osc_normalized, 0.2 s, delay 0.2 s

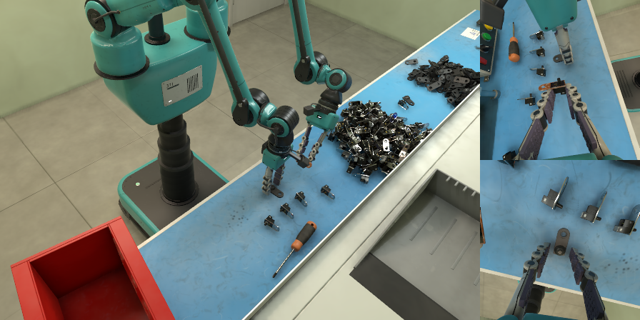R 580 -31 25, 0 0 -100, 9 -100 0, 42. L 600 92 75, 12 -57 -81, -99 -6 -10, 22. Camera 1002 -642 888, -47 51 -72, 70 71 5

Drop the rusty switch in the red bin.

[-0.008, -0.016, 0.124, 0.000, 0.000, 0.000, 0.27, 0.001, -0.008, 0.004, 0.000, 0.000, 0.000, 1.00]
